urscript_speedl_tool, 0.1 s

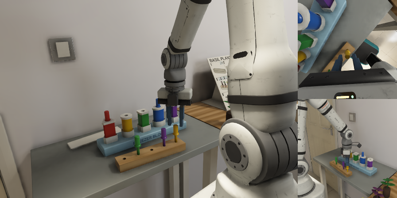R 77 301 649, 0 100 0, 95 0 -32, 31. Base. Camera 409, -2 31 95, 100 6 0

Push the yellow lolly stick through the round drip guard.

speedl(in_tool([-0.003, 0.008, 0.061, 0.00, 0.00, 0.00]), a=5)
rq_move(184)
set_base([0.000, 0.000, 0.00])
